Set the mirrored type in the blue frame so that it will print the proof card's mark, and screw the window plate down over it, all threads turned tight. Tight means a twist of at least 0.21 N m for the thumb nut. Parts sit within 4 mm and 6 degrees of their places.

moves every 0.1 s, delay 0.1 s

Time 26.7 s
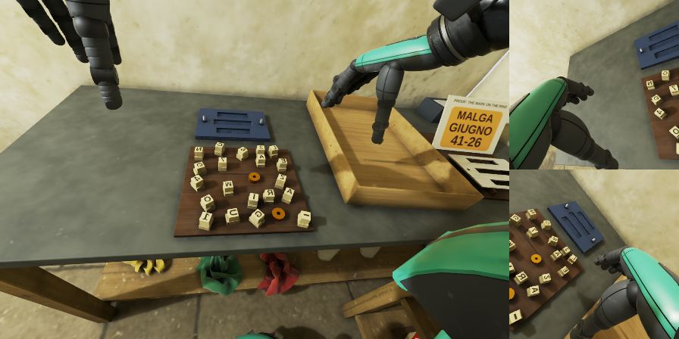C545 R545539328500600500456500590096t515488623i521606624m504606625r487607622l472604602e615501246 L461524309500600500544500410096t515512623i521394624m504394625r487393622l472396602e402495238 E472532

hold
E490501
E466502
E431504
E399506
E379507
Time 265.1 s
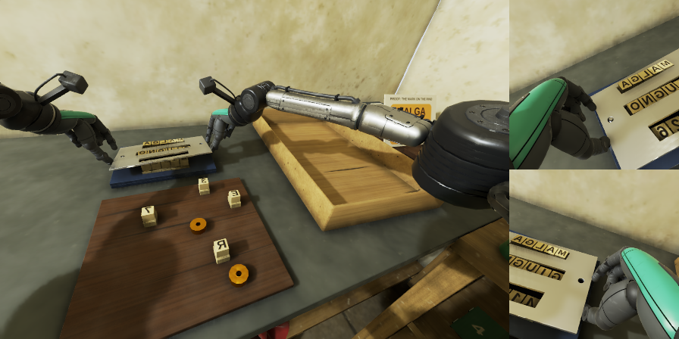C535 R472568376460592494469492595024t514520624i514574625m506544571r490541563l478539557e562522298 L416567356530594517531508405027t515483625i515424625m507457574r490460566l479461560e384521242 E487514

Rr500500501l501500501 L502499500502500501500
Rt501499500m500500501
R499500499500499500500i501500500 Lt504499499
hold
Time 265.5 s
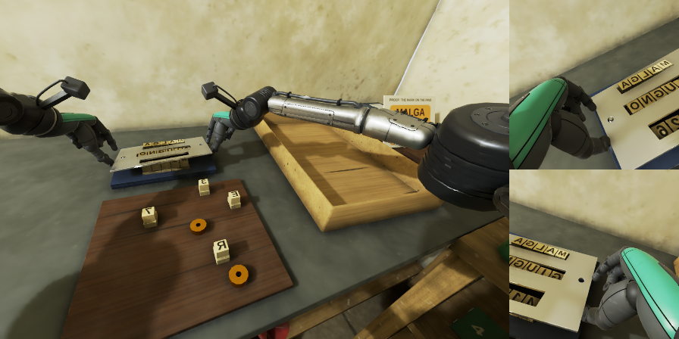C535 R472569377458591497469489594025t514519624i514575625m506544572r490541564l479539558e563523298 L416568356529594520531511405027t516482625i515424625m507457574r490460566l479461560e384520241 E487514

hold
hold
R499498498 L500498499t504498500
L498498499
R500498497r500500501 L497497498
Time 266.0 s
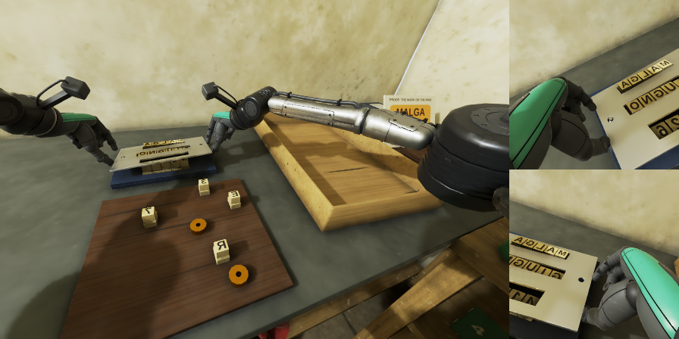C535 R472569377458591497469489594026t514518624i514575625m506544573r491541564l479539558e563523298 L416568356529594520531510405027t516483624i515424625m507457574r490460566l479461560e384520241 E487514

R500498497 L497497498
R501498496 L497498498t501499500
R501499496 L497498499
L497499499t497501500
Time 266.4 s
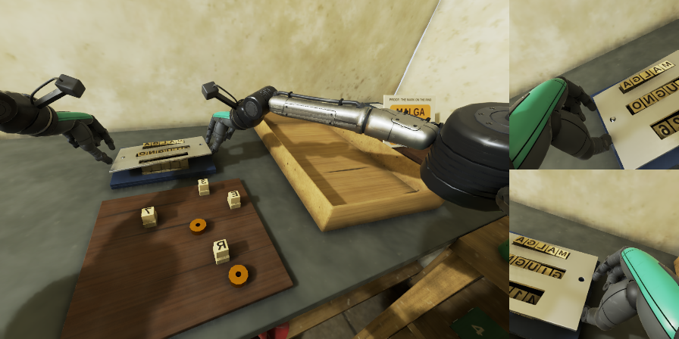C535 R472569376458591497468489594026t514518624i514576625m506544573r491541565l479539558e564522298 L415567355529594520531511405026t519481624i515424625m507457574r490460566l479461560e383520240 E487514

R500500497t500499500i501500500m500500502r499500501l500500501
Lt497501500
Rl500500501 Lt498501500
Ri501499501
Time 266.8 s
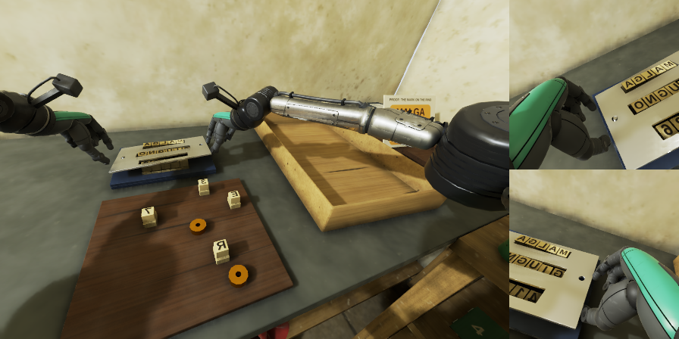C535 R473568375458591497469489594027t515518624i515577625m506544574r490541566l479539559e565522297 L415567355529594520531511405026t516482624i515424625m507457574r490460566l479461560e383521240 E487514

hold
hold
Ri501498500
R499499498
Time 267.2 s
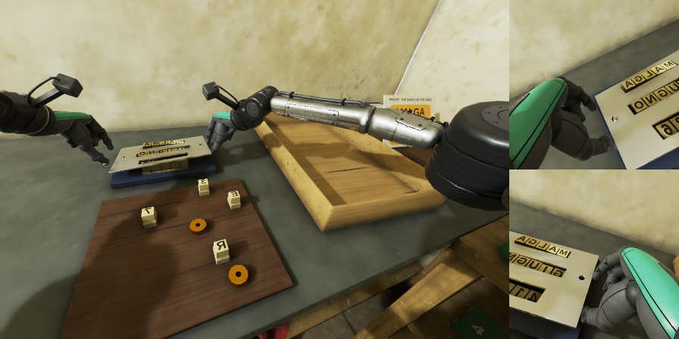C535 R473568375458591497469489594028t515518624i515578626m506544574r490541566l479539559e565522297 L415567355529594520531511405027t515482624i515424625m507457574r490460566l479461560e383521240 E487514

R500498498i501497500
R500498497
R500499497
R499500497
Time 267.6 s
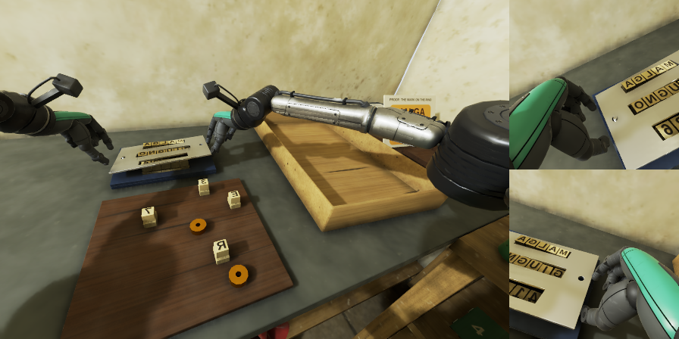C535 R473568374458591497469489594027t514518624i515576626m506544574r490541566l479539559e565521297 L415567355529594520531511405027t515482624i515424625m507457574r490460566l479461560e383521240 E487514

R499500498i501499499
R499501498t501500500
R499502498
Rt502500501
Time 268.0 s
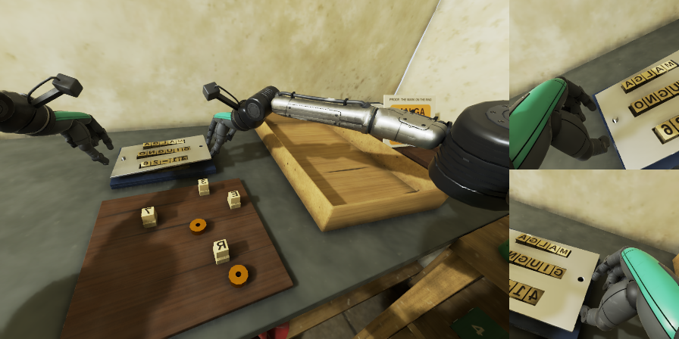C535 R473569374458591497469489594027t514518624i515576625m506544574r490541566l479539559e566521297 L415567355529594520531511405027t515482624i515424625m507457574r490460566l479461560e383521240 E487514

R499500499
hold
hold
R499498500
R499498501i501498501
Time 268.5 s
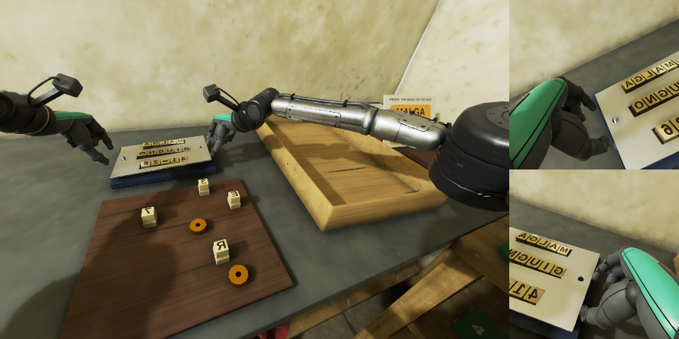C535 R473569374458591497468489594027t515518625i515576625m506544574r490541566l479539559e566522297 L415567355529594520531511405027t515482624i515424625m507457574r490460566l479461560e383521240 E487514

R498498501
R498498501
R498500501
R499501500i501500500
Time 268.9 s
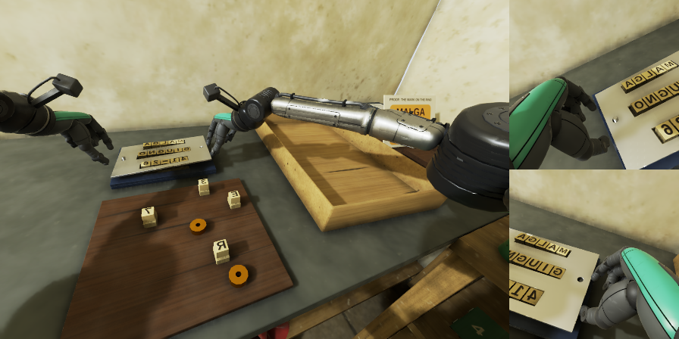C535 R473569375458591497468489594027t515517625i515575626m506544574r490541566l479539559e565522297 L415567355529594520531511405027t515482624i515424625m507457574r490460566l479461560e383521240 E487514

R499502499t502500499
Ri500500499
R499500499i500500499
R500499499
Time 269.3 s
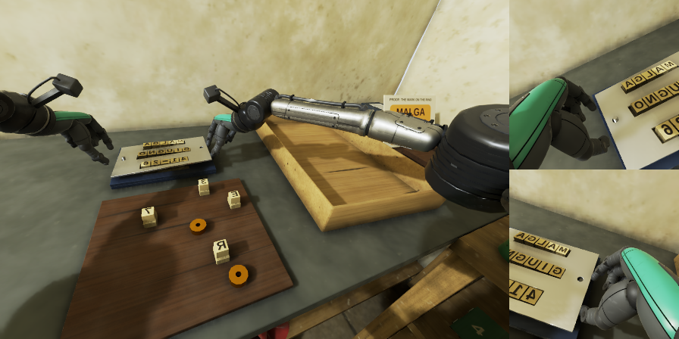C535 R473570375458591497468489594027t515517624i516575626m506544574r490541566l479539559e565523297 L415567355529594520531511405027t515482624i515424625m507457574r490460566l479461560e383521240 E487514

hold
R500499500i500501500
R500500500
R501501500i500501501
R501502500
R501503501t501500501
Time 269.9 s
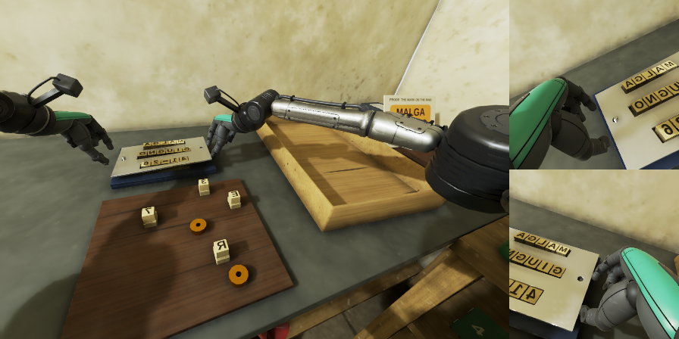C535 R473570375458591497468489594028t516517624i515576625m506544574r490541566l479539559e566523297 L415567355529594520531511405027t515482624i515424625m507457574r490460566l479461560e383521240 E487514

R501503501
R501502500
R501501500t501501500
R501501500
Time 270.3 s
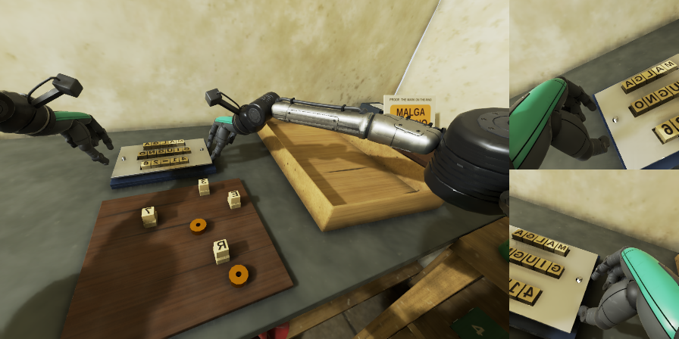C535 R474571375458591497468489594028t516517625i515577626m506544574r490541566l479539559e566524297 L415567355529594520531511405027t515482624i515424625m507457574r490460566l479461560e383521240 E487514

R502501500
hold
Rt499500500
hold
